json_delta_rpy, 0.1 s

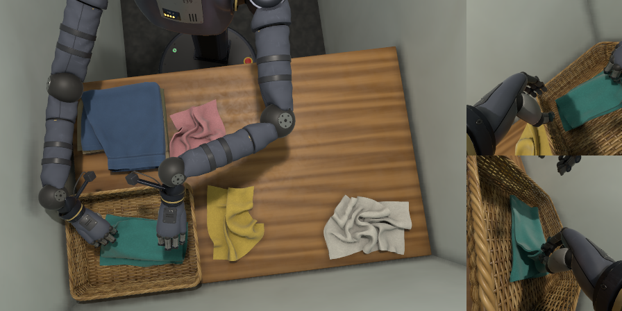R 773 -148 81, 32 7 -94, 44 87 21, 0, tips 16 44 121, 21 58 126, 4 59 125, -12 51 122, -28 53 109. L 724 52 192, 32 -4 -95, -95 -8 -31, 50, tips 14 -14 124, 21 -79 125, 4 -79 125, -13 -80 122, -28 -81 109. Base. Camera 579 216 1169, -9 -1 -100, -15 99 0

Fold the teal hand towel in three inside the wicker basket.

{}
